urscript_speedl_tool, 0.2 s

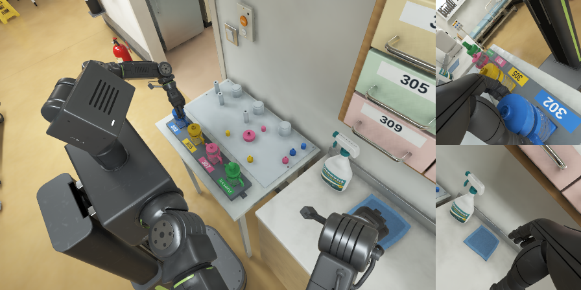R 204 620 187, 0 100 0, 80 0 60, 81, tips 13 -10 103, 18 89 104, 3 90 105, -11 90 102, -24 88 86. L -325 907 872, 0 100 0, -46 0 89, 59, tips 13 -3 105, 20 -75 106, 5 -74 105, -8 -36 47, -18 -35 43. Base. Camera 1009, -12 80 58, 99 15 0

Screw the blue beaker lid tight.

speedl(in_tool([0.002, -0.001, -0.001, 0.00, 0.00, 0.00]), a=5) # right
rq_move(0) # right
set_thumb([0.000, 0.000, 0.000]) # right
set_index([0.000, 0.000, 0.000]) # right
set_middle([0.000, 0.000, 0.000]) # right
set_ring([0.000, 0.000, 0.000]) # right
set_little([0.000, 0.000, 0.000]) # right
speedl(in_tool([-0.002, 0.002, 0.001, -0.01, 0.01, -2.01]), a=5) # left
rq_move(58) # left
set_thumb([0.000, -0.008, 0.000]) # left
set_index([0.000, 0.000, 0.000]) # left
set_middle([0.000, 0.000, 0.000]) # left
set_ring([0.000, 0.000, 0.000]) # left
set_little([0.000, 0.000, 0.000]) # left
set_base([0.000, 0.000, 0.00])
